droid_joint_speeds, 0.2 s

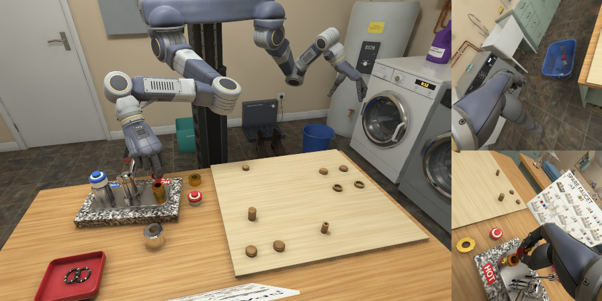R joints -14 68 83 106 -32 -107 -92, 443 -373 131, 1 0 -100, 97 23 1, 9, tips 15 34 124, 24 56 126, 6 59 125, -10 41 57, -21 41 52. L joints 99 48 -67 128 36 -101 35, 348 424 169, 0 0 -100, -80 -60 0, 96, tips 15 12 123, 21 -106 124, 4 -106 125, -13 -107 122, -28 -104 102. Torso joints 563. Base. Camera 1005 -417 539, -76 34 -55, 42 91 -2

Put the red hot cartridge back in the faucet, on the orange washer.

[0.08, -0.05, 0.02, 0.06, 0.04, -0.09, -0.10, 1.00, -0.003, -0.013, 0.009, 0.000, 0.000, 0.000, 0.000, 0.000, 0.000, 0.000, 0.000, 0.000, 0.000, 0.000, 0.000, 0.00, 0.00, 0.00, 0.00, 0.00, 0.00, 0.00, 0.00, 0.000, 0.000, 0.000, 0.000, 0.000, 0.000, 0.000, 0.000, 0.000, 0.000, 0.000, 0.000, 0.000, 0.000, 0.000, 0.000, 0.000, 0.000, 0.00]
